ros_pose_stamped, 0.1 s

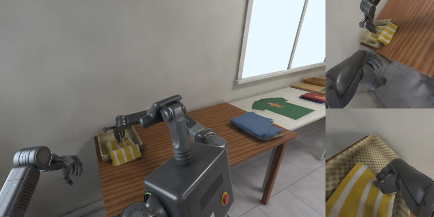R 720 -92 41, 6 -1 -100, 96 -26 6, 0, tips 16 36 124, 21 51 126, 4 51 126, -13 47 122, -28 49 110. L 453 267 173, 0 0 -100, -60 80 0, 34, tips 15 -22 124, 21 -71 125, 4 -71 125, -13 -72 122, -27 -74 109. Base. Camera -180 367 701, 64 -65 -41, -73 -69 -5
right_pose: {position: {x: 0.7202, y: -0.0916, z: 0.0414}, orientation: {x: 0.795, y: 0.606, z: 0.019, w: 0.024}}
right_gripper: {position: 0.0000}
right_thumb: {thumb_x: 0.0156, thumb_y: 0.0362, thumb_z: 0.1242}
right_index: {index_x: 0.0213, index_y: 0.0510, index_z: 0.1258}
right_middle: {middle_x: 0.0043, middle_y: 0.0510, middle_z: 0.1263}
right_ring: {ring_x: -0.0126, ring_y: 0.0474, ring_z: 0.1215}
right_little: {little_x: -0.0278, little_y: 0.0488, little_z: 0.1097}
left_pose: {position: {x: 0.4531, y: 0.2674, z: 0.1731}, orientation: {x: -0.317, y: 0.948, z: -0.002, w: 0.000}}
left_gripper: {position: 0.0343}
left_thumb: {thumb_x: 0.0152, thumb_y: -0.0219, thumb_z: 0.1242}
left_index: {index_x: 0.0208, index_y: -0.0714, index_z: 0.1253}
left_middle: {middle_x: 0.0044, middle_y: -0.0711, middle_z: 0.1249}
left_ring: {ring_x: -0.0127, ring_y: -0.0721, ring_z: 0.1216}
left_little: {little_x: -0.0274, little_y: -0.0739, little_z: 0.1094}
base: {forward: 0.0000, left: 0.0000, turn_left: 0.000}

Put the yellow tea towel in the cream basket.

right_pose: {position: {x: 0.7252, y: -0.0928, z: 0.0521}, orientation: {x: 0.781, y: 0.623, z: 0.027, w: 0.034}}
right_thumb: {thumb_x: 0.0210, thumb_y: 0.0798, thumb_z: 0.0992}
right_index: {index_x: 0.0182, index_y: 0.0254, index_z: 0.1125}
right_middle: {middle_x: 0.0050, middle_y: 0.0366, middle_z: 0.1179}
right_ring: {ring_x: -0.0124, ring_y: 0.0468, ring_z: 0.1221}
right_little: {little_x: -0.0278, little_y: 0.0492, little_z: 0.1096}
left_pose: {position: {x: 0.4534, y: 0.2673, z: 0.1726}, orientation: {x: -0.317, y: 0.948, z: -0.001, w: 0.000}}
left_gripper: {position: 0.0342}
left_thumb: {thumb_x: 0.0150, thumb_y: -0.0215, thumb_z: 0.1240}
left_index: {index_x: 0.0208, index_y: -0.0713, index_z: 0.1253}
left_middle: {middle_x: 0.0044, middle_y: -0.0710, middle_z: 0.1249}
left_ring: {ring_x: -0.0126, ring_y: -0.0721, ring_z: 0.1220}
left_little: {little_x: -0.0277, little_y: -0.0735, little_z: 0.1090}
base: {forward: -0.0001, left: -0.0002, turn_left: 0.000}
